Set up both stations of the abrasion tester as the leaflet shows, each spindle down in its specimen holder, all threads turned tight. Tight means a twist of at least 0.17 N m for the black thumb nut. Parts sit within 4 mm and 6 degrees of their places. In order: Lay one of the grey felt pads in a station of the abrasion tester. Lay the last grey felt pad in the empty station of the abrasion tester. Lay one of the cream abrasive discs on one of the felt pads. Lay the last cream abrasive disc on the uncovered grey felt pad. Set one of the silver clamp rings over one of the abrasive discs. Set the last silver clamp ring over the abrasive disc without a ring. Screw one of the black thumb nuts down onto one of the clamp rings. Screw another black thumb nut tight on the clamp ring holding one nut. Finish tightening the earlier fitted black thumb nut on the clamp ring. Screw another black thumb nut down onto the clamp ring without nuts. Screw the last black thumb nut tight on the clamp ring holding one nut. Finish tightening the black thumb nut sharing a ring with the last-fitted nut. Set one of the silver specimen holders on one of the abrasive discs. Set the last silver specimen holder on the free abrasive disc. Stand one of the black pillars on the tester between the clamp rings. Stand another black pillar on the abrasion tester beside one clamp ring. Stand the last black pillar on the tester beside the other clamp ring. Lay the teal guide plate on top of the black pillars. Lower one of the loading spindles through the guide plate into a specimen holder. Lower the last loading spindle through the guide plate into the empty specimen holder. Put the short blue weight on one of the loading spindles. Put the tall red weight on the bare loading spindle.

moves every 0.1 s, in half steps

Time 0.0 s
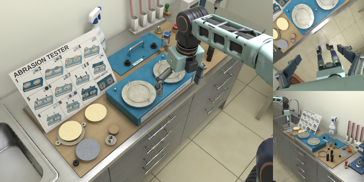C550 R540672398500600501592500539138e582590321

hold
B501499501
B504496503
B508491507
B512486510
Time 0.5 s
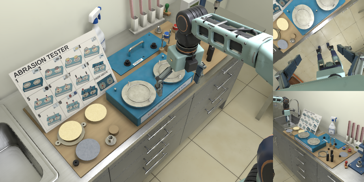C550 R540672399500600501592500539138e583590324

B516482514
B519479517
B523476519
B526472521
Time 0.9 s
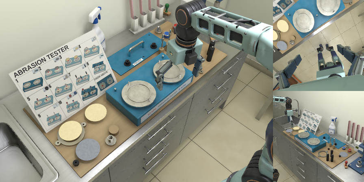C550 R540672407500600501590500544138e587590334

B529469524
B530467526
B532466528
B533465528
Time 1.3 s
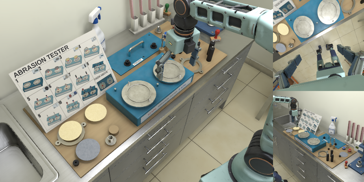C550 R540672421499600501586500551138e593590351

B534463529
B535463529
B535463529
B533465528
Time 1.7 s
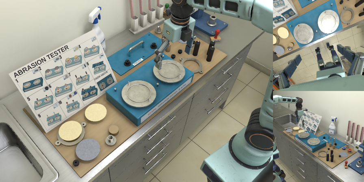C550 R539672436499600501581500558138e597590371

B532465527
B530467526
B528470524
B526472522
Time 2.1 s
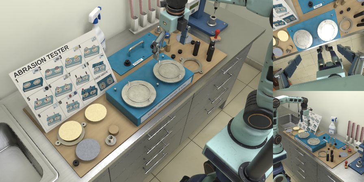C550 R536672449499600500577500564138e600590389

B523475519
B520479517
B516483514
B512486511
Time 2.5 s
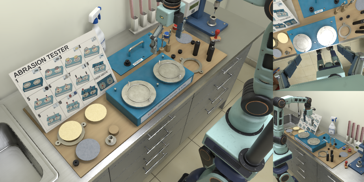C550 R534672458499600500573500568138e600590401

B508491507
B505495504
hold
hold
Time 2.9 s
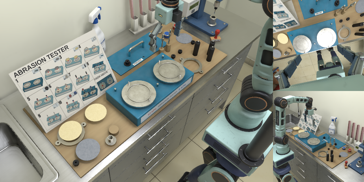C550 R533672460499600500572500569138e600590405

hold
R490488490
R477482477498502498497
R458502456498506498500
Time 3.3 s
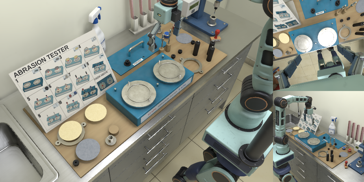C550 R531670458500600500572500569136e600590404

R442532440500508500496
R435546429500510500500
R435546429500510500500
R435546431500512500500
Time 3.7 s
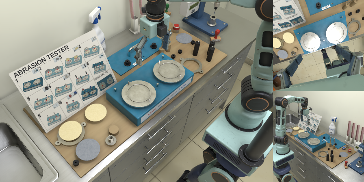C550 R518678444501600500577500563132e593591404

R435546431500512500496
R433548429500514502500
R435548429500514502500
R435546429500514502500
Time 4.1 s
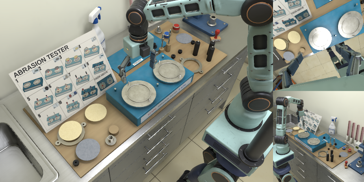C550 R504689429501600500583499555128e583594403

R433546431500514502495
R435546431500514502500
R435548431500514502500
R435548431500514502500
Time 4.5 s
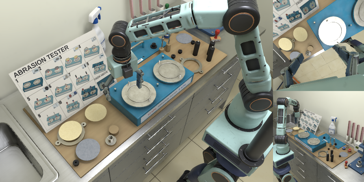C550 R489699413501600500589499546123e570599400

R435546431500514502496
R435546429500514502500
R435546429500514502500
R433548431498514502500
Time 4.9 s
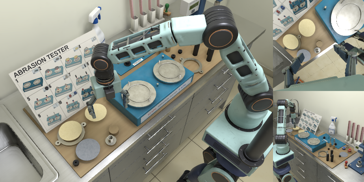C550 R475709398501600501593499536119e556608394

R433548431498512502495
R435546431500510502500
R437546431500510502500
R441548437500508502500
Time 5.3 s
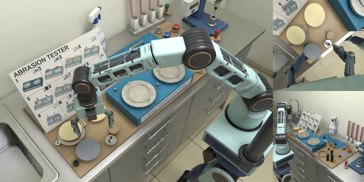C550 R460719383501600500596499527114e543622387

R450550450500506502500
R469544469500504502500
R486534489
R496516500
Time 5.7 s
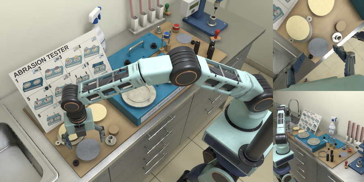C550 R453729375501600500597499524114e536633383

hold
hold
hold
hold
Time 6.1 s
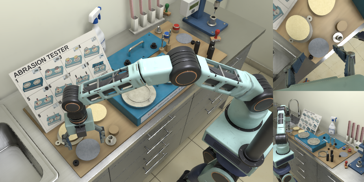C550 R453729375500600500597500524114e536632384

R500500500500502500500
hold
hold
R500518500
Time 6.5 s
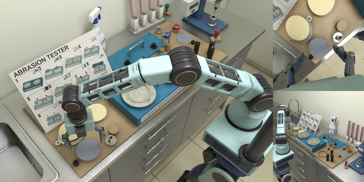C550 R453730375500600500597500523114e536632384

R502536498
R502542498
R500534498
R500526500
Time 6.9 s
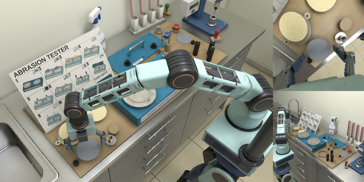C550 R453738375500600500597500523114e534635383

R500518500
hold
R500502500
hold
hold
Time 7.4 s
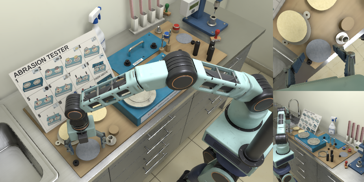C550 R453739375500600500597500523114e534636383

R500500500500500500483
hold
hold
hold
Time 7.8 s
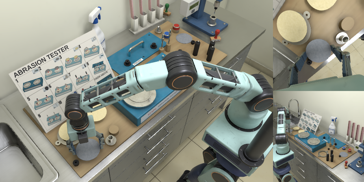C550 R453739375500600500597500523099e534636383

hold
hold
R500500500500500500497
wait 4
R500480500
R504456504
R517436521
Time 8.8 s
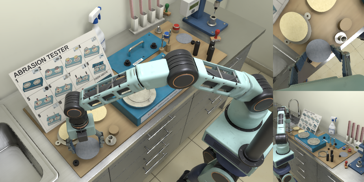C550 R453735375500600500597500523099e535634383

R534432539e537438514
R550442558e545432520
R559458567
R563474575
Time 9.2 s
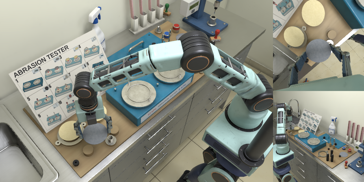C550 R463723386499600500597501523099e545620388

R565482575
R567486575
R567486575
R565484575
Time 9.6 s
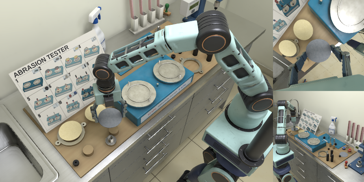C550 R478719403499600500597501523099e555609395

R565484575
R567486577
R567486577
R565486575
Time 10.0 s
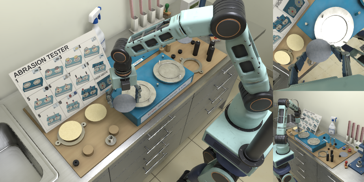C550 R492716420499600500597501523099e566602401

R563488573
R559494567
R552502558
R532514537
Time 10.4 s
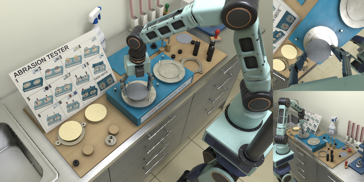C550 R505715434499600500597501523099e574598405

R513522515
R502518502
hold
hold
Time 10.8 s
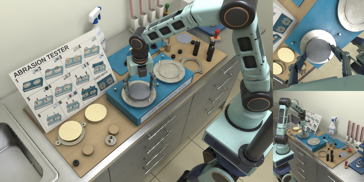C550 R507718436500600500597500523099e573598406

hold
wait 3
R498504502498500500500
R498508504
R498508506
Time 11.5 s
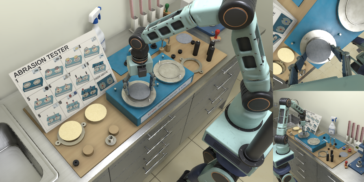C550 R507719437500600500597500523099e572599407

R498508506
R498512504
R500514500
hold
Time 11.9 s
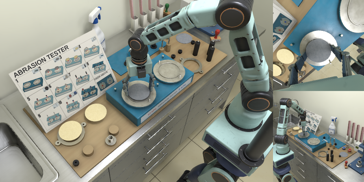C550 R506721437500600499597500523099e570600407

R500502500
hold
hold
R500500500500500500513
hold
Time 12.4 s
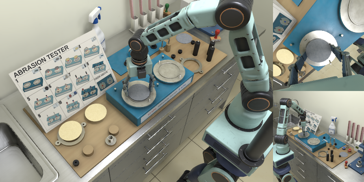C550 R506722437500600500597500523100e570600407

hold
hold
hold
hold
R504478506
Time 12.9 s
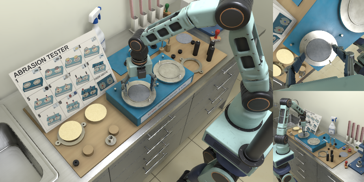C550 R506722437500600500597500523112e570600407

R509456516
R526450545
R541460572
R548474588
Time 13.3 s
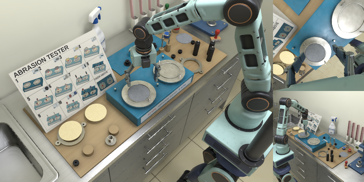C550 R512712446500600500597500524112e576597409

R552482594
R554488594
R552488594
R552488594
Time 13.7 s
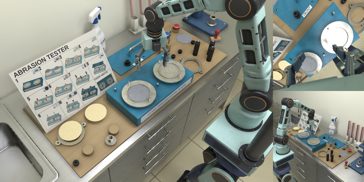C550 R523709467500600499597500523112e580597415

R554488594
R552488592
R552488592
R552490594
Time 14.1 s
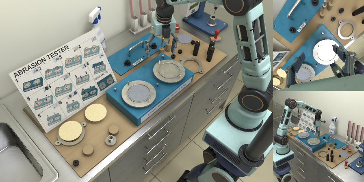C550 R535706487500600499597500524112e580599423

R554490596
R554488594e494520544
R552488594e494524546
R552488594e498526552
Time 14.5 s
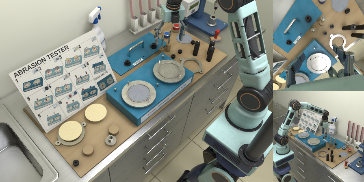C550 R546703508500600499597500523112e579603433

R554488594e502530558
R554490594
R552492594
R552496596
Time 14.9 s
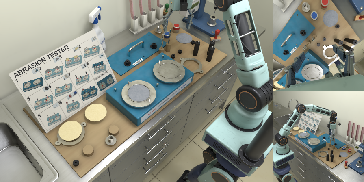C550 R558701529500600499597500524112e580611447

R552502594500500502500
R552512592
R552524592
R548542588
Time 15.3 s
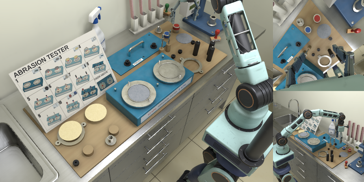C550 R570703549500600498597501524112e584625464

R545558580
R533576561
R524590543
R511596524
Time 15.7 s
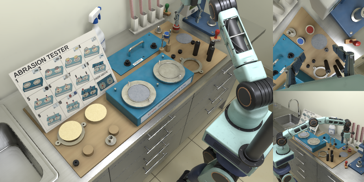C550 R578719563500600498597501524112e589643477

R503590512
R500566502
R500542500
R500520500
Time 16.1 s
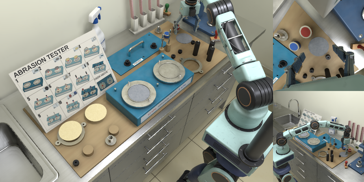C550 R578734564500600499597500524112e589649479

hold
hold
hold
hold
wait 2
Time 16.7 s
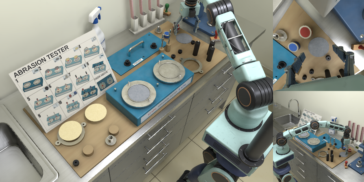C550 R578735564500600499597500524112e589649479

R500520502500500500496
R502540504
R502544502
R500534500
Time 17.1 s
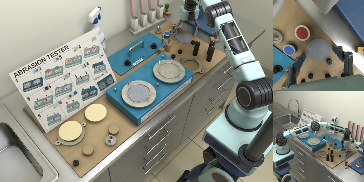C550 R578742565500600499597500524108e589652480

R500524500502500500500
R500518500
R500510500
hold
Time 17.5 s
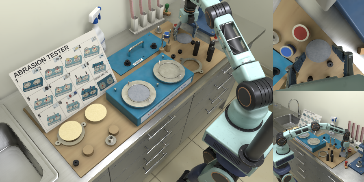C550 R578745565500600500597500523108e588653480

hold
R498500500
R498498500498500500490
R500498500500500500489
hold
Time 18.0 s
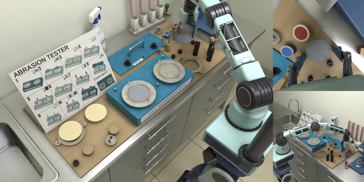C550 R578744565500600500597500523100e588653480

hold
hold
hold
R498480500
R498452496
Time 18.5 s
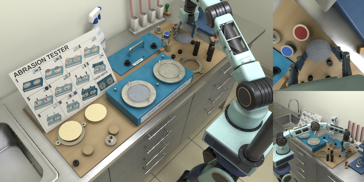C550 R578743564500600500597500523099e588652480

R501422484
R501410468
R500414448
R501424428498500500500e485402437
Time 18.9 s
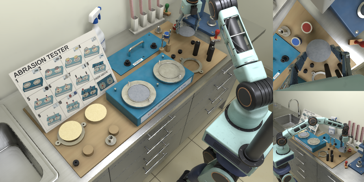C550 R578726558500600501597500523099e587635472

R504442414
R502458404
R502470398
R502478396
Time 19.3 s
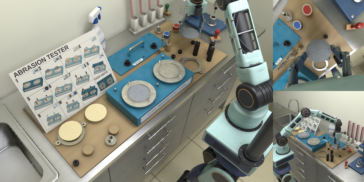C550 R579716538499600501597500523099e586615455

R502488396
R496494394
R478496399
R458496406
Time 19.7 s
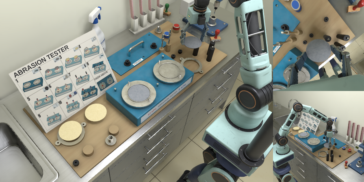C550 R577714515499600501597500523099e588602438

R444498412
R438498413498500498500
R435498417
R431498419
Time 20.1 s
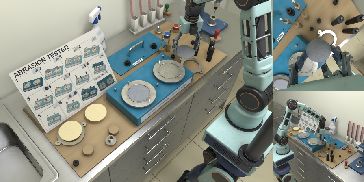C550 R564713496500600501597500523099e589597425

R431498419
R433498421
R435504427
R443512438
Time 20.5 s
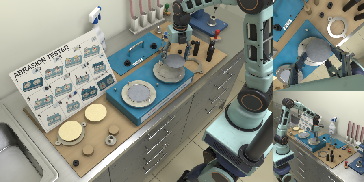C550 R549713479500600500597500523099e588594418

R466522461
R485524483
R496516498
R500506500
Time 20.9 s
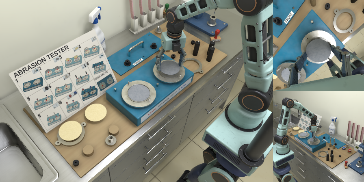C550 R544718473500600500597500523099e586595417

hold
hold
hold
hold
hold
